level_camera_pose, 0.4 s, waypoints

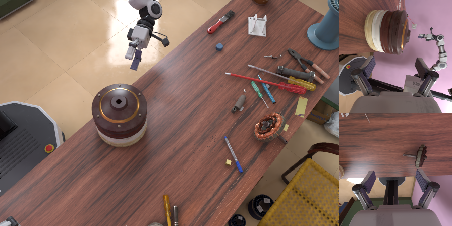R -350 767 41, 0 100 0, -67 0 -74, 96. L -86 861 637, -30 29 -91, -9 -96 -28, 96. Camera 1006, 5 89 46, 100 -6 0
R412692260500600500433500426096 L478715409470529409491404472096

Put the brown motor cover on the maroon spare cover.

L479714412467529410490404473096
